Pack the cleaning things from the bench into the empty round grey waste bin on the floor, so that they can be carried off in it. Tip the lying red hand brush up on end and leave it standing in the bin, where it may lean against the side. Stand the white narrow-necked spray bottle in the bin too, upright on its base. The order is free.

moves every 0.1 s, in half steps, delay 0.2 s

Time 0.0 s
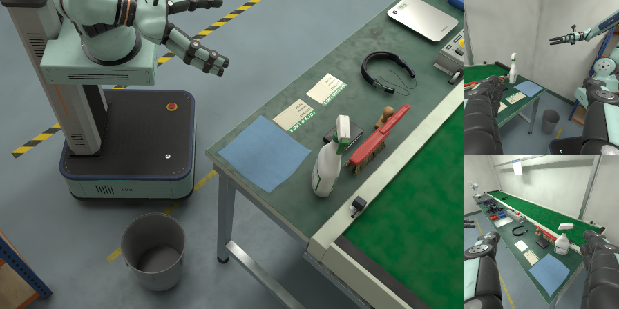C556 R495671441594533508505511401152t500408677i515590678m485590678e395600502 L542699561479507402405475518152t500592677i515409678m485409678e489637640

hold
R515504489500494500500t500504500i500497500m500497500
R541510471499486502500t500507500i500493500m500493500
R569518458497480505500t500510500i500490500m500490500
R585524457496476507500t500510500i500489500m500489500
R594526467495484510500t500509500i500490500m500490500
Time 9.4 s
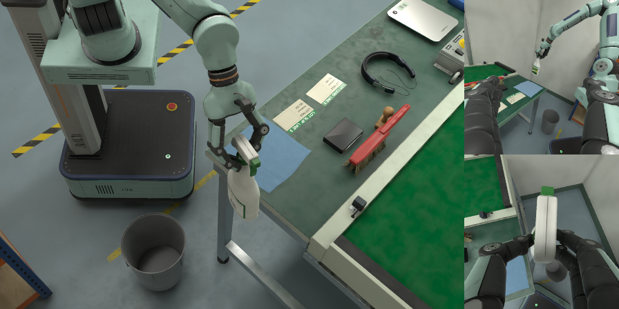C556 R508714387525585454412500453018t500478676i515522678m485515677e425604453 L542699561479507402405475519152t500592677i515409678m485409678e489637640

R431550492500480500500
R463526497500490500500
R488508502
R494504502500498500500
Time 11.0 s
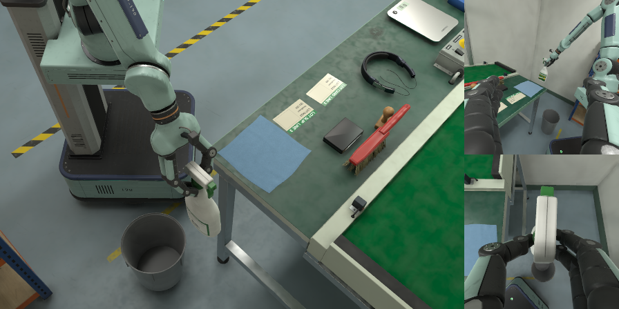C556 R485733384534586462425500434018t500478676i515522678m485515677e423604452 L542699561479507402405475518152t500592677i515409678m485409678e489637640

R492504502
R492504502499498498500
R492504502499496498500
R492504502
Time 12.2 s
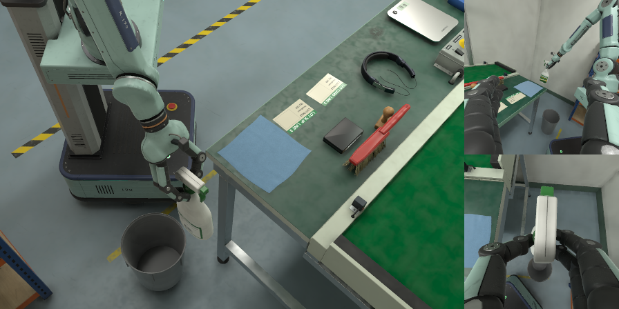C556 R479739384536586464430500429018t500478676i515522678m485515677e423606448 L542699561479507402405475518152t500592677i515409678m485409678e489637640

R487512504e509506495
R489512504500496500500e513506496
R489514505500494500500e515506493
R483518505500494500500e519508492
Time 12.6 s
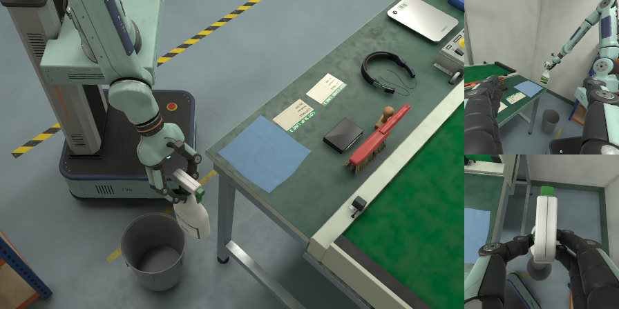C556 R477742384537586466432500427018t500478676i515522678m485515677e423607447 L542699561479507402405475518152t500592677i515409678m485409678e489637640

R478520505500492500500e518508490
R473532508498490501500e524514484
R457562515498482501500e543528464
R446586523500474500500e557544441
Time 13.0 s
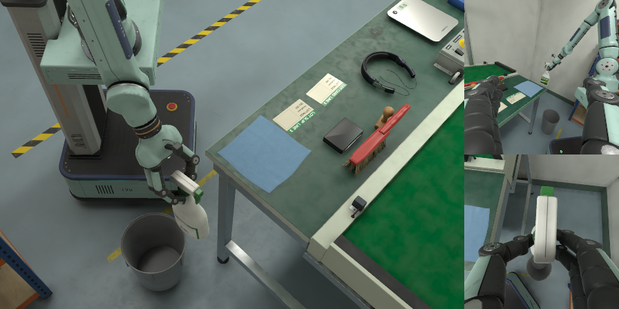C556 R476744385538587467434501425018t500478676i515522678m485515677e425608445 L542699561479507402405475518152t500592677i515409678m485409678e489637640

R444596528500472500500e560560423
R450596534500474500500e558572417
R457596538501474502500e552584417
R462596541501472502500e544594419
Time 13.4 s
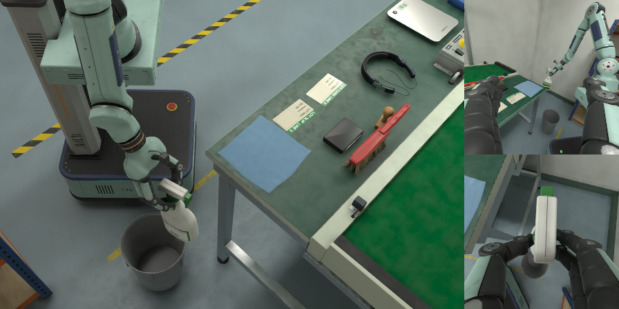C556 R466761389543586474447500415018t500478676i515522678m485515677e436616434 L542699561479507402405475518152t500592677i515409678m485409678e489637640

R467596544500472500500e536604420
R468596545502472499500e527610423
R469596547502472501500e519612431
R469596547501474502500e510616438
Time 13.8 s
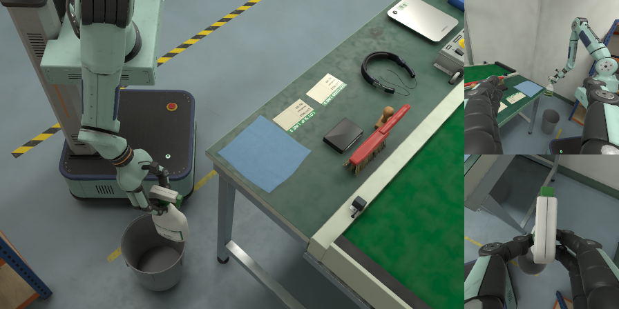C556 R459783398546587483465500406018t500478676i515522678m485515677e447636416 L542699561479507402405475518152t500592677i515409678m485409678e489637640

R470596547500480500500e506618444
R470594547500486500500e498622453
R470596547e496626461
R470596547e492620467
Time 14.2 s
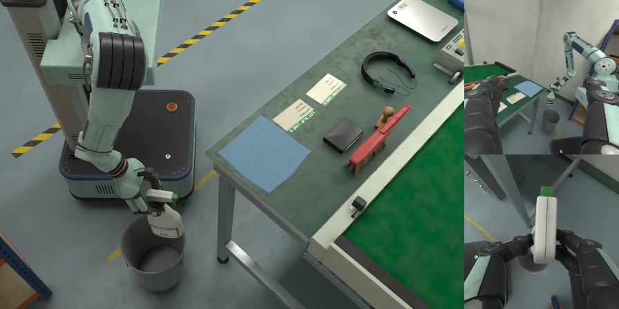C556 R453804408548587492483500401018t500478676i515522678m485515677e450661402 L542699561479507402405475518152t500592677i515409678m485409678e489637640

R470594547e486620475
R472586544500500500500e485612484
R476572537e485596492 Le500500500
R481550527e486564496
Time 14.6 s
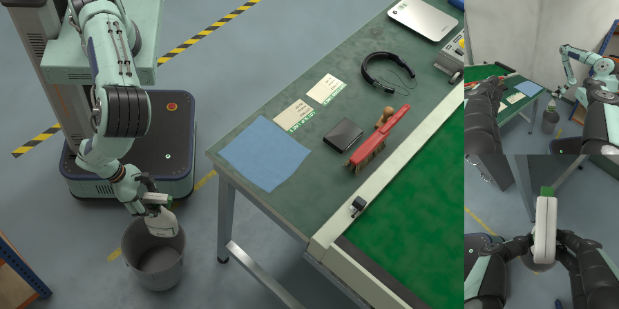C556 R447826417548587494486500401018t500478676i515522678m485515677e448688395 L542699561479507402405475518152t500592677i515409678m485409678e489637640

R490524516e491532499
Re498504499
hold
hold
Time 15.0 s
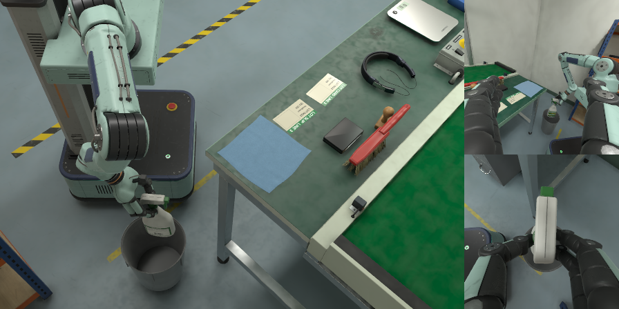C556 R443838423548587494486500401018t500478676i515522678m485515677e446704394 L542699561479507402405475518152t500592677i515409678m485409678e489637640

hold
R498526501498504501500
R498560501494508502500
R497588503494510502500i500476489m500483493
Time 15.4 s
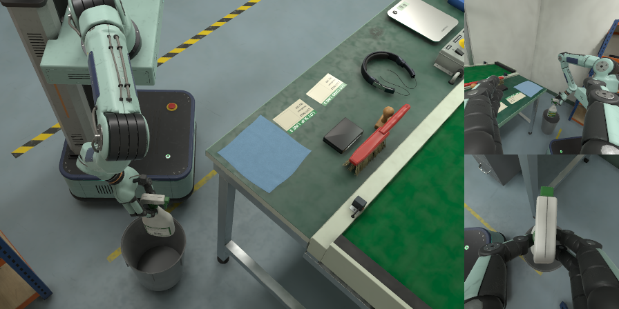C556 R443838423548587494486500401018t500478676i515522678m485515677e446704394 L542699561479507402405475518152t500592677i515409678m485409678e489637640

R496598501496508501500e491598517
R496604501e486598521
R496604501e487594527
R496602501498500501500e487590531
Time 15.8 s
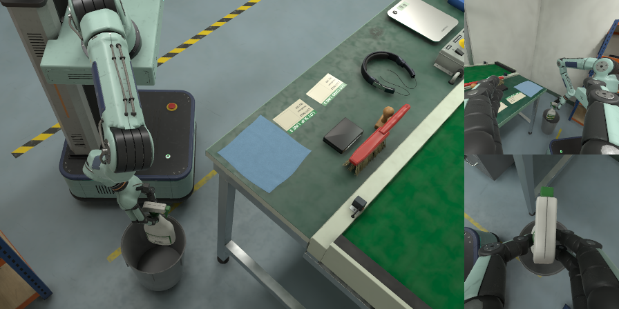C556 R443856423547588488481497402018t500478676i515522678m485515677e446721397 L542699561479507402405475518152t500592677i515409678m485409678e489637640

R496602501e483588534
R496602501e480586537
R496602501e479584542
R496600501e477582547
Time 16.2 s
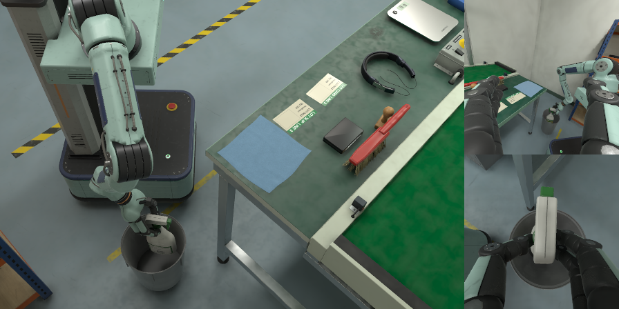C556 R442879423547587487480497402018t500478676i515522678m485515677e443741403 L542699561479507402405475518152t500592677i515409678m485409678e489637640

R496596499e475578549
R498580501e478564544
R496558501e481548535
R496528501
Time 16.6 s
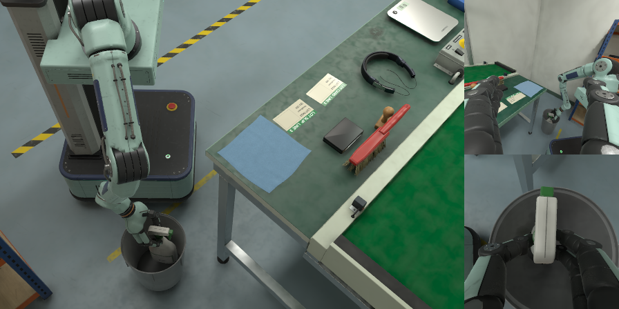C556 R442902423547587488480497402018t500478676i515522678m485515677e438759413 L542699561479507402405475518152t500592677i515409678m485409678e489637640

R498506499
hold
hold
hold
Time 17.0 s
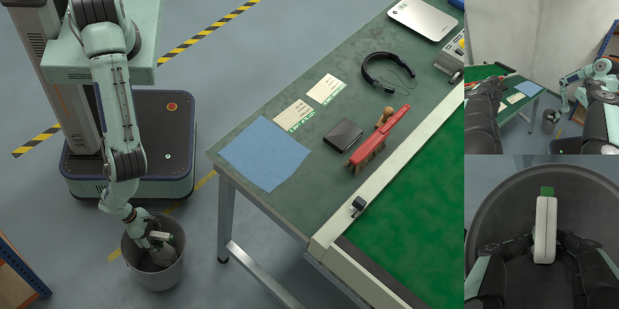C556 R442911424546588488480497402018t500478676i515522678m485515677e435766418 L542699561479507402405475518152t500592677i515409678m485409678e489637640

hold
R500498500
R500502500
R498506501
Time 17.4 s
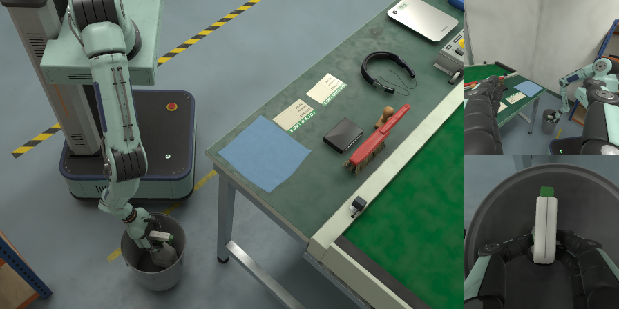C556 R442911423546588487480496402018t500478676i515522678m485515677e435766418 L542699561479507402405475518152t500592677i515409678m485409678e489637640

R498506501
R499508502
R498508501
R498508501
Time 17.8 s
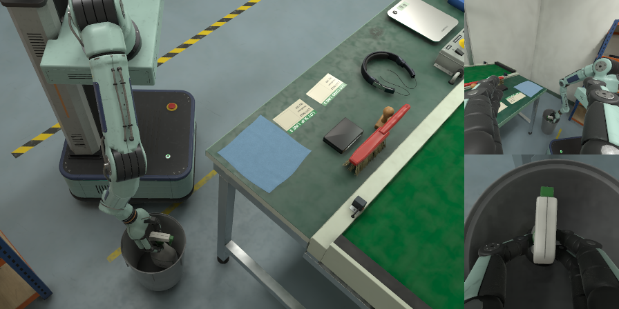C556 R442913423546588487480496402018t500478676i515522678m485515677e434767420 L542699561479507402405475518152t500592677i515409678m485409678e489637640

R498496501
R499494502
hold
hold
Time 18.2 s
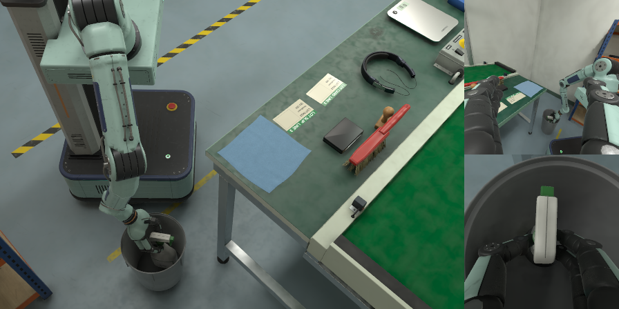C556 R442913423546588487480496402018t500478676i515522678m485515677e434768420 L542699561479507402405475518152t500592677i515409678m485409678e489637640

hold
hold
R500500500t500515494i500485494m500490496
Rt500503499i500497499m500498499
Rt500499500i500501500m500501500
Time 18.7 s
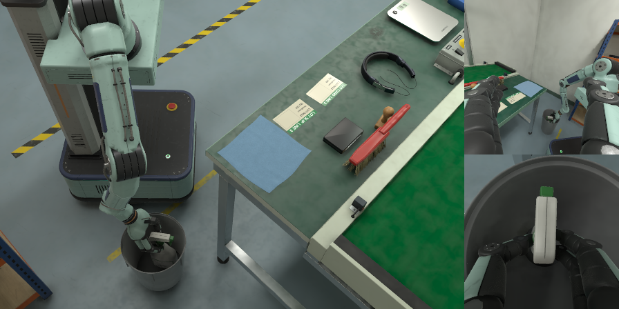C556 R442913423546588487480496402018t500478676i515522678m485515677e434768420 L542699561479507402405475518152t500592677i515409678m485409678e489637640

hold
Rt500499500m500501500
Ri500500499m500502500
Rt500496500i500503500m500505500
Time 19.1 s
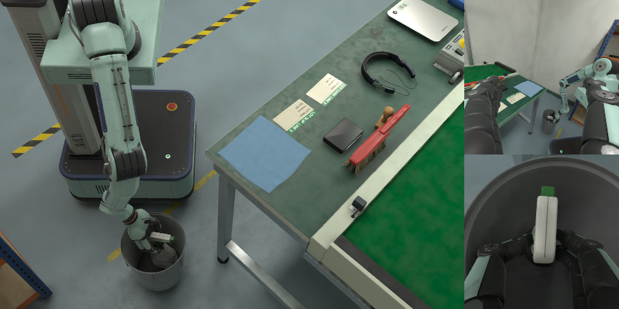C556 R442913423546588487480496402022t500476676i515524678m485516678e434768420 L542699561479507402405475518152t500592677i515409678m485409678e489637640

Rt500492500i500507499m500511500
Rt500492500i500507499m500512500
Rt500496501i500504500
Rt500500501i500500501
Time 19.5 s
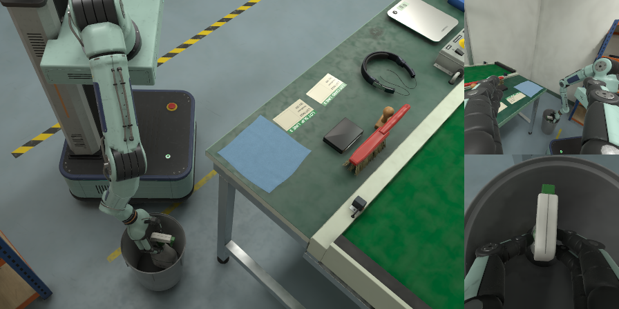C556 R442913423546588487480496402029t500472676i515527678m485520678e434768420 L542699561479507402405475518152t500592677i515409678m485409678e489637640

hold
Rt500501500i500498500
hold
hold
R484470503
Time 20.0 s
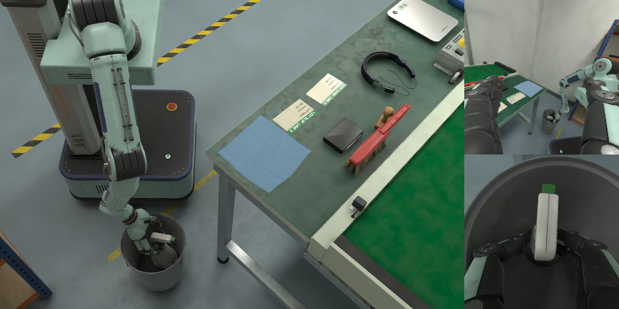C556 R442913423546588487480496402038t500469677i515530678m485529678e434768420 L542699561479507402405475518152t500592677i515409678m485409678e489637640

R467440508
R457412511
R455396512t500498500i500502500m500502501
R463384503502502499500t500495500i500506500m500505501e494418439
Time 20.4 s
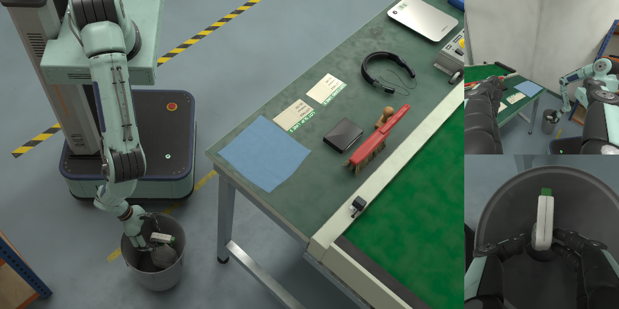C556 R437905425546588487480496402038t500469677i515529678m485530678e435764416 L542699561479507402405475518152t500592677i515409678m485409678e489637640

R476378497505508496500t500491500i500509500m500509500
R496378489513522494500t500491500i500510500m500509500
R511382482519534492500m500507500
R521394479524542489500
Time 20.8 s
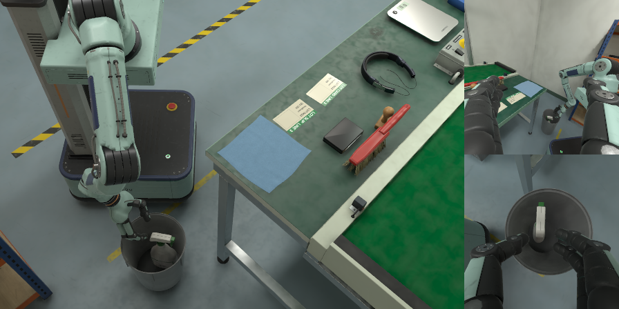C556 R431881425546588487475498403050t500463677i515536678m485535678e434747404 L542699561479507402405475518152t500592677i515409678m485409678e489637640

R519408481526548488500i500501500e479408465
R516416483528550489500
R518418482528550489500
R518416482528548487500
